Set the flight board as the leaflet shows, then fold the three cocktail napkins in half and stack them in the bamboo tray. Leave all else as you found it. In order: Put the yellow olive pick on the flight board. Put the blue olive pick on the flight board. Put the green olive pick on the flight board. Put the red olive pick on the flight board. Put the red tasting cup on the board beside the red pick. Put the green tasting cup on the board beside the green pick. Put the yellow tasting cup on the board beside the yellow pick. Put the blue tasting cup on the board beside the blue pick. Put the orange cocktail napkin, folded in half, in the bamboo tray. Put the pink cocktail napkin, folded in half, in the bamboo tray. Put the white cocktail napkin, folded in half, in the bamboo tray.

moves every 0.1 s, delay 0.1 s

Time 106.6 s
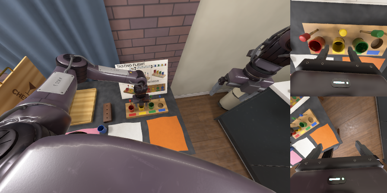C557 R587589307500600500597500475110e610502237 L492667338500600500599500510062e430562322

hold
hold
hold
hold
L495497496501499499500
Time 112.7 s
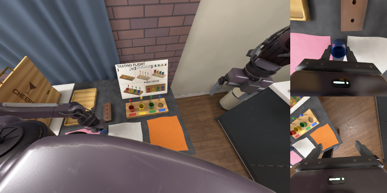C557 R587589307500600500597500475110e611502237 L422678296501600501599499511045e374554273

L502481500
L505477501
L515476505
L525479508
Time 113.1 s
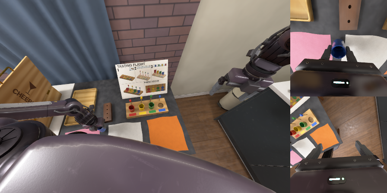C557 R587589307500600500597500475110e611502238 L423670297501600501599499512045e373552267

L529485511
L529491511
L530494510
L530495508
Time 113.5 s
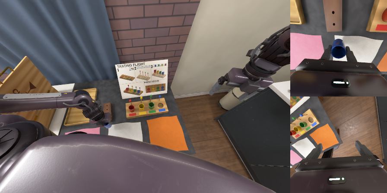C557 R587589308500600500597500475110e611502237 L436664302500600501599499511045e376553277

L530495508
L531495508
L531496509
L531497510
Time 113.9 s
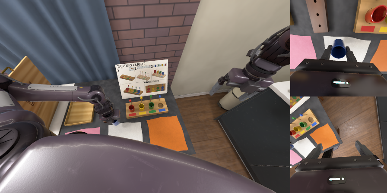C557 R587589307500600500597500475110e611502237 L449662306501600501599499511045e383557291

L532497510
L533497509
L533497509
L532497509
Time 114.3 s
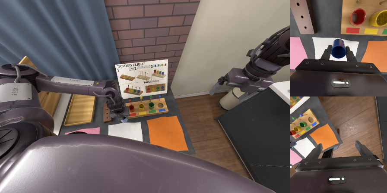C557 R587589307500600500597500475110e610502237 L464661311500600501599499511045e395559304

L532497510
L531498510
L532498510
L531498509
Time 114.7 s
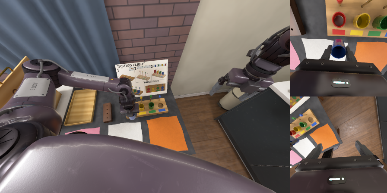C557 R587589307500600500597500475110e610502237 L478660315500600501599500511045e408562313

L531498510
L531499510
L531499510
L531498510
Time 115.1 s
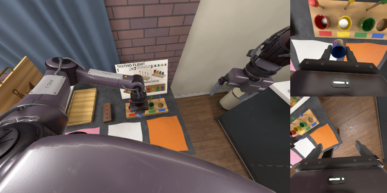C557 R587589307500600500597500475110e610502237 L492660320500600501599500511045e421564319

L531498509
L531499510
L531499511
L530499511
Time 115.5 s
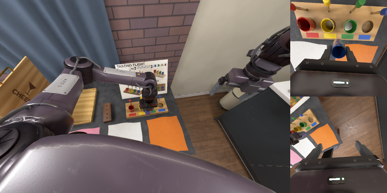C557 R587589307500600500597500475110e610502237 L506660325500600501599500511045e435565322

L528499512
L526499514
L525499518
L525501521
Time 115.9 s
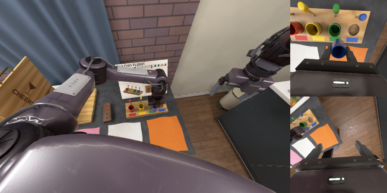C557 R587589307500600500597500475110e610502237 L519660331500600500599500511045e448566322

L523504525
L520507526
L515510520
L509513512
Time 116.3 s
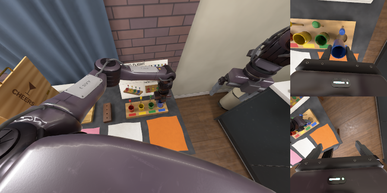C557 R587589307500600500597500475110e610502237 L529663342500600500599500511045e462566320

L504513506
L500511502
L499507500
hold
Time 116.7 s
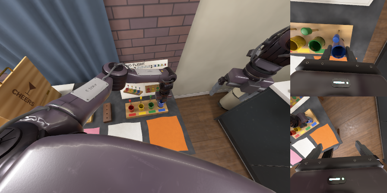C557 R587589307500600500597500475110e610502237 L531668345500600501599500511045e468569318

hold
hold
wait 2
L497498498
hold
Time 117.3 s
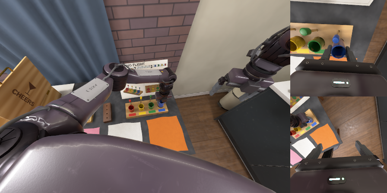C557 R587589307500600500597500475110e610502237 L531669345500600501599499511045e468569317

L497499499
L498499499
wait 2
L499500499
L499501499
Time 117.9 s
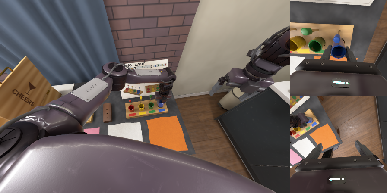C557 R587589307500600500597500475110e610502237 L531668345500600501599499511045e468569318

L499502498
L499502499
L499503499
L499503499
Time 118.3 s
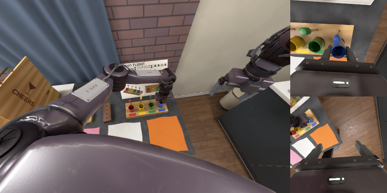C557 R587589307500600500597500475110e610502237 L531670345500600501599500511045e468570317

L499503499
L498504499
L498504498
L499503498
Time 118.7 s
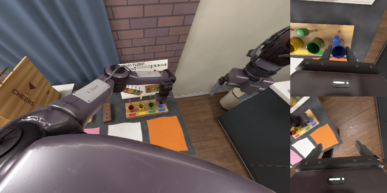C557 R587589307500600500597500475110e610502237 L531672345500600501599500511045e469571317

L499503499
L499504499
L499504499
L498503499
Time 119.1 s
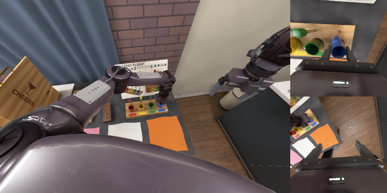C557 R587589307500600500597500475110e610502237 L531674345500600501599499511045e470572316

L498503499
L498504499
L498504499
L498503499
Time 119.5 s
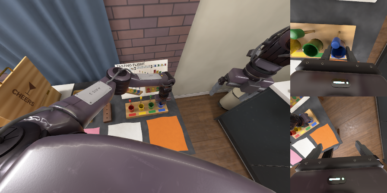C557 R587589307500600500597500475110e610502237 L531676345500600501599499511045e471573315

L499499499
hold
hold
L498499499
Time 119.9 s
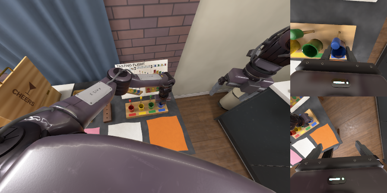C557 R587589307500600500597500475110e610502237 L531676345500600501599500511045e471573315

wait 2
L498499499500500500517
hold
L499499498
hold
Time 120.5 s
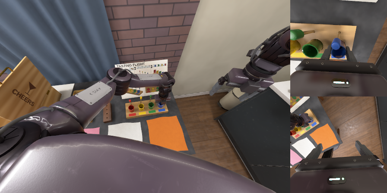C557 R587589307500600500597500475110e610502237 L531676345500600501599500511045e471573315

hold
hold
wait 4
L498498499
L498494499
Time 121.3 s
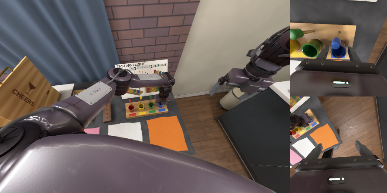C557 R587589307500600500597500475110e610502237 L531676344500600501599500511062e471573315

L498488499
L498480499499500500500
L499473499
L499470498
